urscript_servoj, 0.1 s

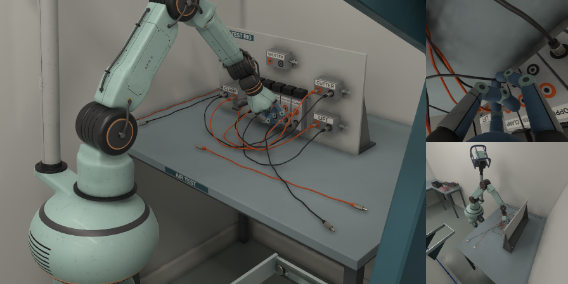R joints -3 27 104 -43 18 37, 584 -23 63, 45 -19 -87, 89 12 43, 12, tips 0 28 100, 6 2 142, -7 2 143. Torso joints 249. Base. Camera -644 -1115 778, 59 68 -43, 74 -67 -4
servoj([-0.0483, 0.4735, 1.8091, -0.7570, 0.3181, 0.6451])
rq_move(234)
set_thumb([0.000, 0.028, 0.100])
set_index([0.006, 0.002, 0.142])
set_middle([-0.007, 0.002, 0.143])
set_torso([0.249])
set_base([0.000, 0.000, 0.0000])

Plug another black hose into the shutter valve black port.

servoj([-0.0484, 0.4712, 1.8133, -0.7586, 0.3182, 0.6470])
rq_move(224)
set_index([-0.010, 0.001, 0.132])
set_middle([0.011, 0.002, 0.133])
